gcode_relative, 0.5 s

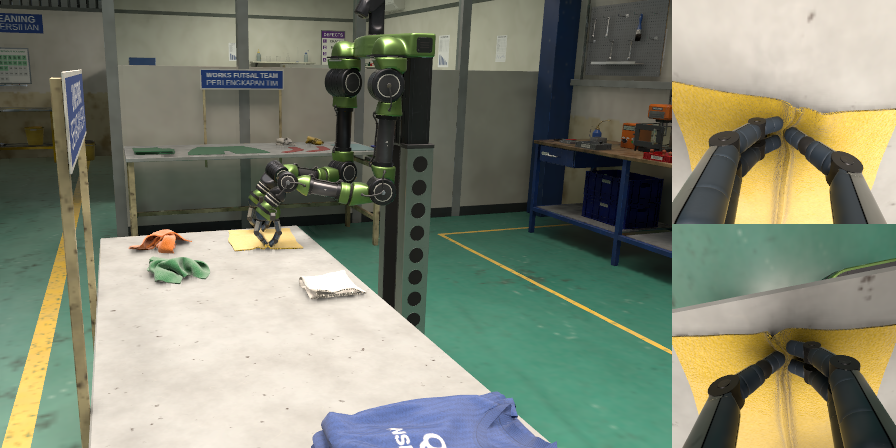R 470 -100 819, 0 0 -100, -100 9 0, 0, tips 0 -7 145, 12 10 146, -12 10 146. L 492 131 819, 1 0 -100, 100 -9 1, 1, tips 0 9 144, 12 -9 146, -12 -9 147. Base. Camera 1016 2356 1441, -32 -92 -23, -94 33 1

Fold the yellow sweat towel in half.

T1 G91 G1 X0.6 Y-0.1 Z20.7 A0.0 B0.0 C0.0 S0.0
T1 M100 (thumb) 0.0 1.2 -0.8
T1 M100 (index) 0.0 -1.3 -1.0
T1 M100 (middle) 0.0 -1.5 -1.0
T2 G91 G1 X0.5 Y0.2 Z21.1 A0.0 B0.0 C0.0 S0.0
T2 M100 (thumb) 0.0 -3.1 -2.8
T2 M100 (index) 0.0 3.2 -2.1
T2 M100 (middle) 0.0 2.7 -1.9
